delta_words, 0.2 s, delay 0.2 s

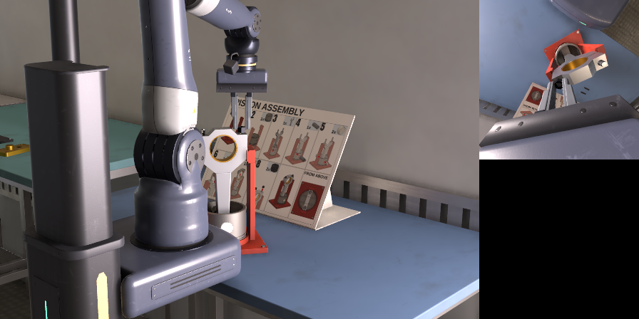R 4 340 1660, -1 100 -1, -100 -1 -1, 16. Base. Camera 624, 0 25 97, 100 0 0

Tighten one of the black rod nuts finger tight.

R up 2 away 1 cw 4 open 15
